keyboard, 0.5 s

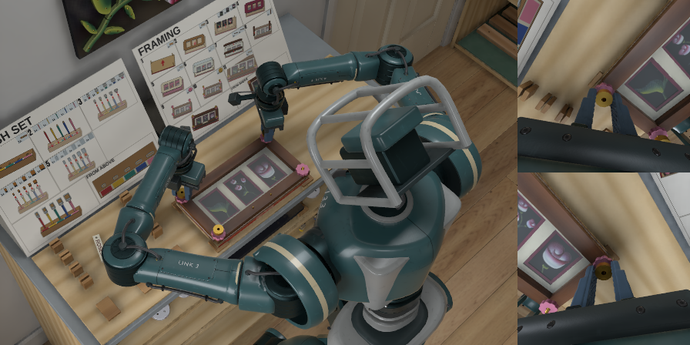R 69 1516 1128, -1 100 0, -26 0 97, 23. L -135 1515 944, 1 100 1, 94 0 -35, 23. Base. Camera 1588, 3 83 55, 100 -3 0

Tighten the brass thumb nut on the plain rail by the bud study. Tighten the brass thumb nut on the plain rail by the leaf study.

R> s1 e60 x11 L> e60 x11
